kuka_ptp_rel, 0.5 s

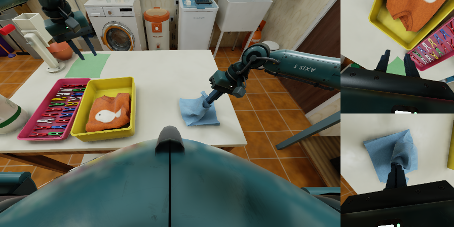R joints 83 54 -92 106 -80 66 -134, 442 -161 963, -1 40 -92, -4 92 40, 2. L joints 103 48 -96 77 -85 89 -120, 565 313 1091, 13 -1 -99, -51 86 -8, 36. Torso joints 439. Base. Head 0 55. Camera 101 0 1356, 57 0 -82, 0 -100 0

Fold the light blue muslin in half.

R: PTP_REL {A1 -7.49, A2 3.75, A3 0.62, A4 -4.52, A5 3.96, A6 -6.16, A7 -12.37}
R: GRIP(0.6)
